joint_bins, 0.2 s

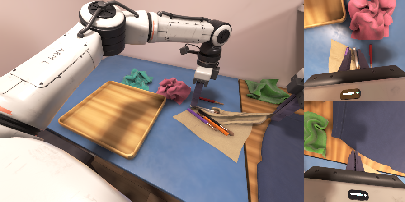R joints 105 22 -108 59 104 -79 -62, 634 -179 51, 16 2 -99, -98 -12 -16, 2. L joints 107 13 -112 61 114 -83 -40, 574 100 42, -1 0 -100, 99 12 0, 26. Torso joints 201. Base. Head 32 42. Camera 141 44 397, 63 39 -67, 53 -85 0

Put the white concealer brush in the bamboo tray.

128 128 128 128 128 128 128 6 126 128 126 128 128 131 127 52 128 128 128 128 128 128
